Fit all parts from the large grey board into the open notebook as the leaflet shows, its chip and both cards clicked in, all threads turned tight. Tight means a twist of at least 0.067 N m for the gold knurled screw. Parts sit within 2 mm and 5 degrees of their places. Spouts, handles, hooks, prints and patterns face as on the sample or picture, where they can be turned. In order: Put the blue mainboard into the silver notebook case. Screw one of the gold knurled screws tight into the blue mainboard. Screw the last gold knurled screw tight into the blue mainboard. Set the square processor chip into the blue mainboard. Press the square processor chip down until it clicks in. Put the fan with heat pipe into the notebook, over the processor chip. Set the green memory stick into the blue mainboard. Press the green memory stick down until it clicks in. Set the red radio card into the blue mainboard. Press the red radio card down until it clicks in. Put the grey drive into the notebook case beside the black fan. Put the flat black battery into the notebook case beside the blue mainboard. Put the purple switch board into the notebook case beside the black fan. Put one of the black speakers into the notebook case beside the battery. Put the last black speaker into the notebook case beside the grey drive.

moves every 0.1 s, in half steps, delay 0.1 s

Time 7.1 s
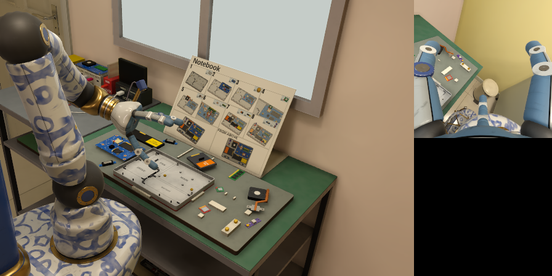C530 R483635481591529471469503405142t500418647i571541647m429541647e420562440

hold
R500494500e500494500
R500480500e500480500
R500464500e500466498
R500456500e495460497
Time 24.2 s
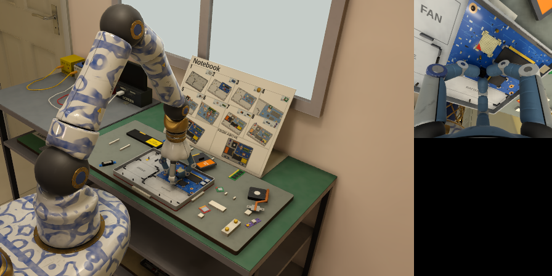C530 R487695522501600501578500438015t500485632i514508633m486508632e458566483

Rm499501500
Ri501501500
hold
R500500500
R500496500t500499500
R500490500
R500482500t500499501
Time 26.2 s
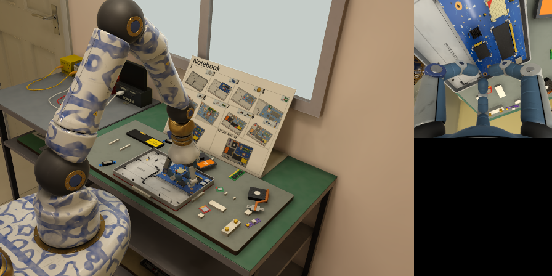C530 R497687509509599510599490503018t500483633i515509633m485509632e461559466

R540500440489410482500
R540500440487410484500
R541500442484410489500
R543500442480410491500
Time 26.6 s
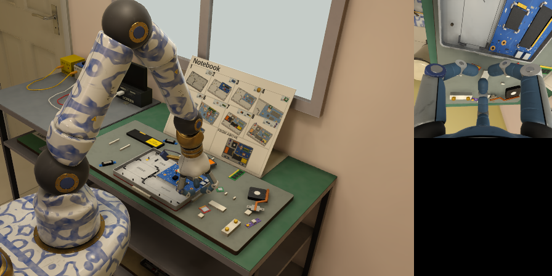C530 R506687496514598512572481567018t500483633i515509633m485509632e466558456

R543500442479410494500
R542502440479410498500
R545504441480410503500
R543504442481410507500e545528435
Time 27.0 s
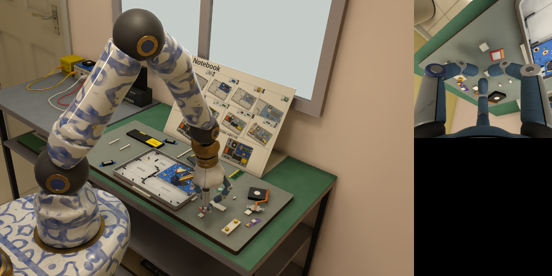C530 R516687483512599508510491599018t500483633i515509633m485509632e474560445

R539504444485414509500e544530436
R536504449490422510500
R528504463494442509500
R518502477495462507500
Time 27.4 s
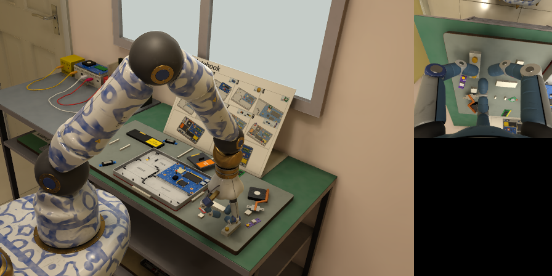C530 R524688470502600502448500585018t500483633i515509633m485509632e483566431

R508500488497482505500
hold
hold
R500500500500500498500
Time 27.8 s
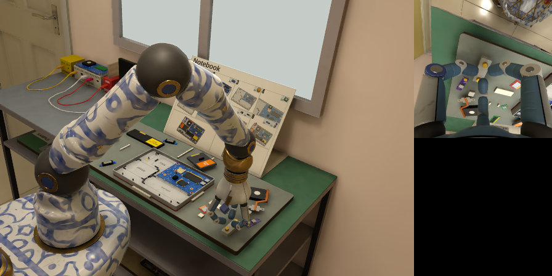C530 R527689467498600500433499575018t500483633i515509633m485509632e486569428

hold
hold
R496508501502490500500
R494518503502478500500
